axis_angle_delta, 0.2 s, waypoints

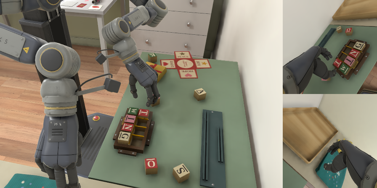R 364 -572 172, 0 0 -100, 34 -94 0, 42, tips 15 18 125, 23 76 126, 6 75 125, -10 40 66, -21 39 59. L 391 -211 90, 0 0 -100, -95 32 0, 44, tips 15 -17 124, 24 -76 125, 6 -76 125, -10 -40 66, -21 -39 59. Base. Camera 589 -789 626, -25 72 -65, 95 32 -1

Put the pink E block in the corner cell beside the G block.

right position: 0.0 0.0 0.0; gripper: 4.2; thumb: 0.0 0.0 0.0; middle: 0.0 0.0 0.0; ring: 0.0 0.0 0.0; little: 0.0 0.0 0.0
left position: 0.7 3.5 -0.1; rotation: 0.01 0.01 -1.00 8.5; gripper: 4.5; thumb: 0.0 0.0 0.0; index: 0.0 0.0 0.0; middle: 0.0 0.0 0.0; ring: -0.1 -0.1 0.0; little: 0.1 0.0 0.0
base: 0.0 0.0 0.0
